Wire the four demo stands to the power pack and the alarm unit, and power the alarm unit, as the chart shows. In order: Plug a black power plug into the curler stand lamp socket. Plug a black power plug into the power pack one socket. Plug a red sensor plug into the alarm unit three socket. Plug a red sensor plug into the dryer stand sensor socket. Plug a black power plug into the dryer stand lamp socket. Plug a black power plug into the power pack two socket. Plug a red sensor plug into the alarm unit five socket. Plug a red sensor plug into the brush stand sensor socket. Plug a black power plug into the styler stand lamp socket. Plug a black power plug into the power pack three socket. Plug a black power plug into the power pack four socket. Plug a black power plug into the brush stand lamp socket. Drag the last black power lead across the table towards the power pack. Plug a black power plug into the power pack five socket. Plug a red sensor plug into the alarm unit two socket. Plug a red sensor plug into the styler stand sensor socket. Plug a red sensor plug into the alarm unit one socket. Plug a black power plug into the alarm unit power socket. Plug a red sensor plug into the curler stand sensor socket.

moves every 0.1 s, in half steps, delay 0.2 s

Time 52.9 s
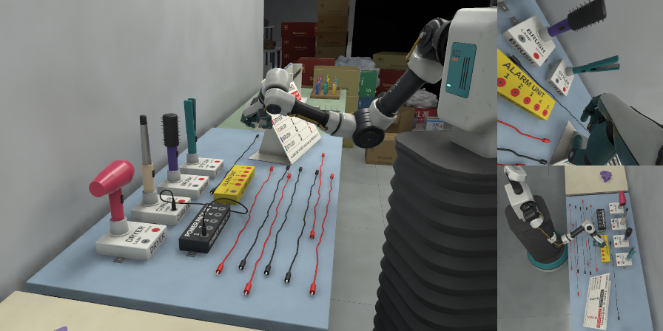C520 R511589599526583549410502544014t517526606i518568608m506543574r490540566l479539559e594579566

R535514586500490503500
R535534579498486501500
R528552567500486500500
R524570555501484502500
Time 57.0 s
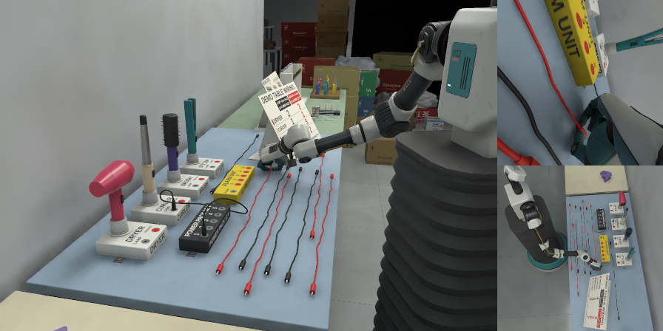C520 R523641633508583555401500514001t517534606i519558607m506543571r490540562l479539557e616577578

hold
R502494499t501510495i501490495m500500497r500501498l500501498
R500480497t502514492i503487492m500500497
R499460498498504504500t502513493i503488493r500501498
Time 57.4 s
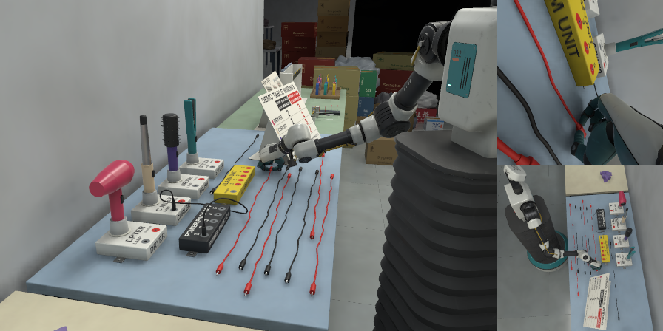C520 R523641633508583555401500514001t517534606i519557607m506543567r490540559l479539554e616577579

R498444497493508510500t501509496i502491496m500501498l500501499
R496440495486514515500t500507497i501493497r499501499l500501499
R494440492482518519500m500501499r499501499
R492442489480522523500m500501499r500501499l500501499
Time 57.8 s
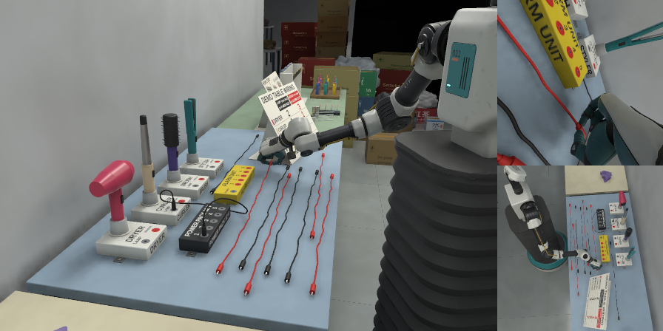C520 R523632632505586551402494520002t517534607i519557608m506544563r490541557l479541552e620571585

R491446484478522524500r500502499
R488450481478522524500
R487454480478522524500
R486460478478522524500
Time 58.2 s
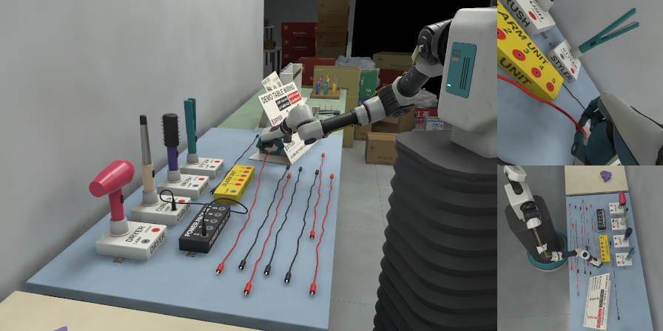C520 R521622630498592538407484534002t517534607i518557608m506545562r490542556l478542551e622564591

R483464475479522526500
R482468473478522524500
R481470475478522524500
R479472473478522524500
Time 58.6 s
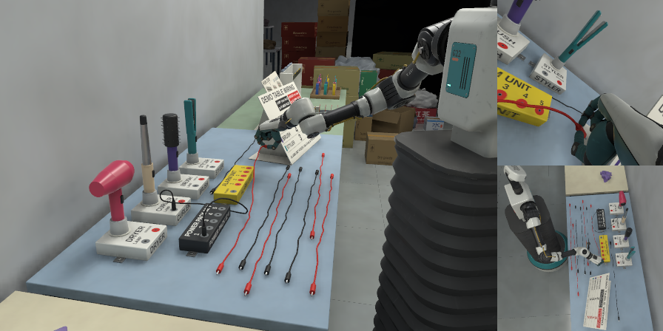C520 R517614624484596523420474554002t517534607i518557608m506545562r490543556l478542551e623557596

R481476472478522524500
R481480469478522524500
R479482469479520526500
R479486469479520526500
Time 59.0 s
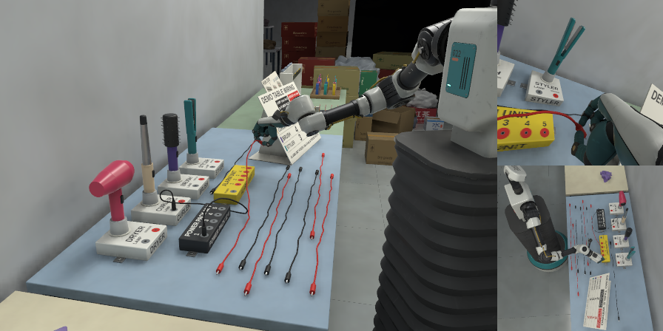C520 R512610618470595511435471570002t517534607i518557608m506545562r490543556l478542551e623558595

R479488469478522524500
R478492464478522524500
R478496464481522525500
R477500463481522525500
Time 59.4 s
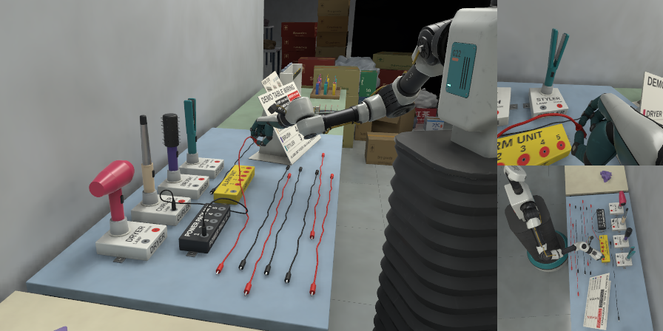C520 R507608612456590504450472582002t517534607i518557608m506545562r490543556l478542551e622564591

R475502464478522524500
R475508464478522524500
R477514463479522526500
R477520463479522526500
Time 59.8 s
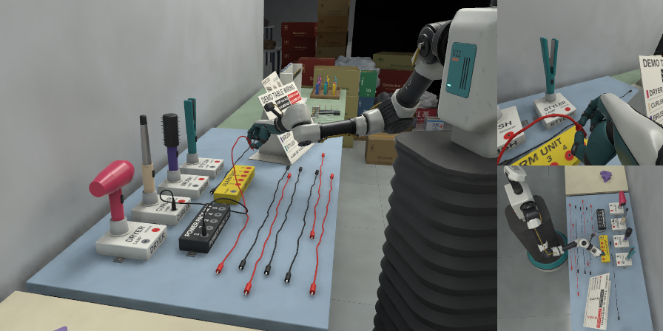C520 R501608604440580499470479593002t517534607i518557608m506545562r490543556l478542551e618577579

R479528466479522526500
R482540473478522524500
R489552478478520524500
R495550486483516520500
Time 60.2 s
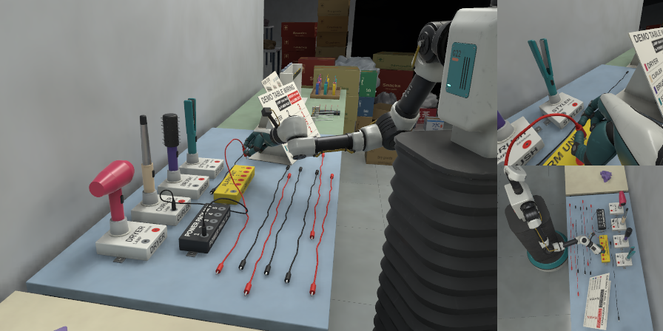C520 R497613598427569498487489598002t517534607i518557608m506545562r490543556l478542551e615584569

R500542493491510512500
R499526496
R500510497498500501500
hold
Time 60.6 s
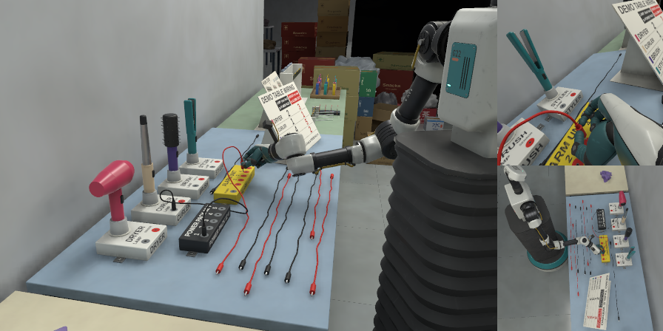C520 R495623596420560499497498600002t517534607i518557608m506545562r490543556l478542551e613588560

hold
hold
R502500499t502508496i502492495
R502506499
R502510499
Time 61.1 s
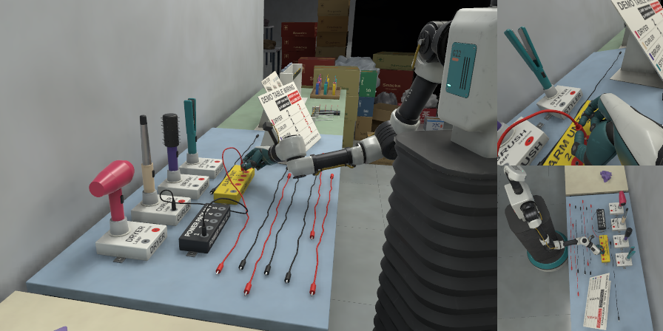C520 R495624596420559499497499600002t517534607i518557608m506545562r490543556l478542551e613588560

R502508499t501508496
R502504499
R502504499
R502506499
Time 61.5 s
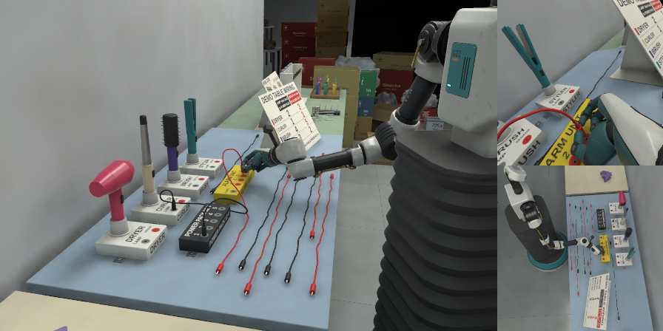C520 R495626596420559499497499600002t518534607i519557608m506545562r490543556l478542551e613589559

R502506499
R502506499t500510495i501491495
Rt500511494i501490494
Rt500513493i501488493
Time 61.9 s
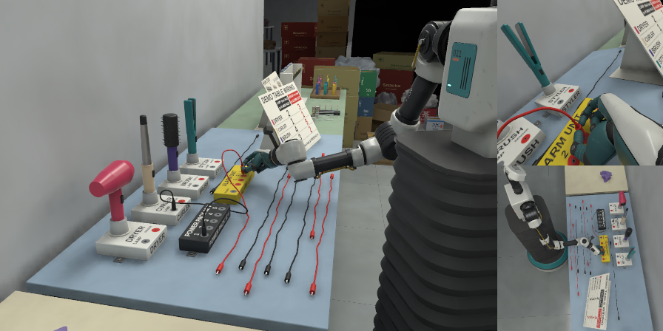C520 R495627596419559499497498600002t519534607i519557607m506545562r490543556l478542551e612589559

Rt501515492i503487492
Rt500516491i501486491
Rt500517490i498487491
Ri502485490
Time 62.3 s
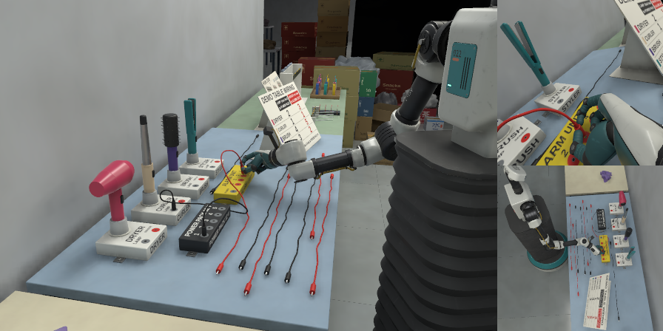C520 R495627596419559499497498600002t518534607i520556607m506545562r490543556l478542551e612589559

hold
R503502498t502522486i504481486
R505506496t503524484i505479484
R506510495500500497500t502525484
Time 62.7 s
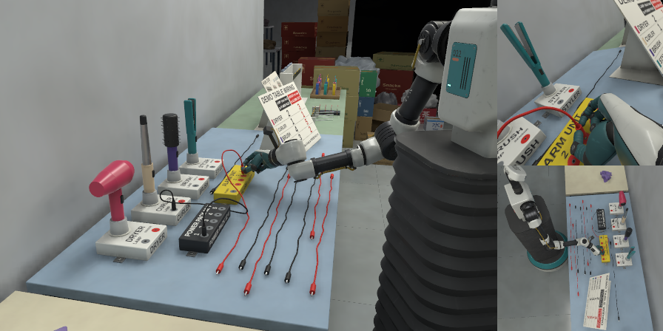C520 R495627596419559499497498600002t518534607i519556607m506545562r490543556l478542551e612589559

R509514496
R510516493
R511520494
R509524496
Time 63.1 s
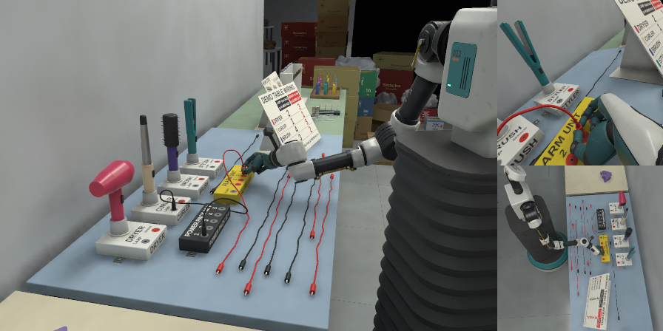C520 R496628596420560499497498600001t519535607i519557608m506545562r490543556l478542551e613589559

R509526496
R508526494
hold
R508520494
